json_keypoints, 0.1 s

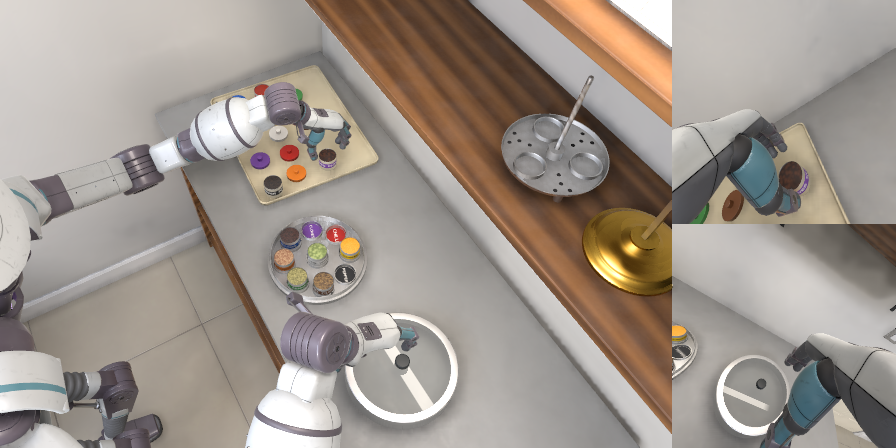R 707 -294 271, 0 0 -100, 100 0 0, 119, tips 21 -14 152, 30 130 154, 6 130 155. L 894 363 80, 0 0 -100, -99 -14 0, 69, tips 21 -13 153, 30 -103 155, 6 -103 155. Base. Camera 490 -639 1353, 21 50 -84, 92 -40 0
{"right": {"points": [706.9, -294.2, 391.4, 637.5, -294.2, 271.3, 776.5, -294.2, 271.4], "thumb": [21.3, -13.5, 151.9], "index": [30.0, 129.5, 153.6], "middle": [5.7, 130.2, 154.5]}, "left": {"points": [894.5, 362.6, 199.6, 850.4, 356.5, 79.6, 938.6, 369.4, 79.6], "thumb": [21.1, -13.2, 153.4], "index": [30.1, -102.6, 154.7], "middle": [5.8, -102.7, 154.7]}, "base": [0.0, 0.0, 0.000]}

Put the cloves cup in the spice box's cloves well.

{"right": {"points": [707.0, -294.1, 391.3, 637.6, -294.2, 271.2, 776.6, -294.2, 271.3]}, "left": {"points": [894.4, 362.0, 196.7, 850.5, 356.1, 76.5, 939.0, 369.1, 76.8], "thumb": [21.2, -12.9, 153.4], "index": [30.1, -102.8, 154.7], "middle": [5.9, -102.9, 154.7]}, "base": [0.1, 0.2, 0.000]}
